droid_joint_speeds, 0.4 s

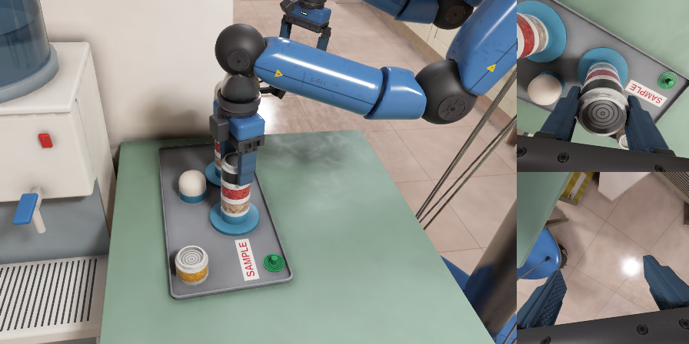R joints -13 16 93 2 -105 117, 534 -105 158, 7 5 -100, 97 -24 6, 94. L joints 19 17 88 0 -105 33, 512 361 131, 0 0 -100, -78 62 0, 54. Torso joints 780. Base. Camera 285 931 625, 24 -74 -63, -93 -35 6

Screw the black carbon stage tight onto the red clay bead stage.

[0.00, 0.00, -0.01, 0.00, 0.00, 0.00, 0.00, 0.00, -0.01, -0.02, -0.01, 0.03, -1.98, 0.53, 0.000, 0.000, 0.000, 0.000]
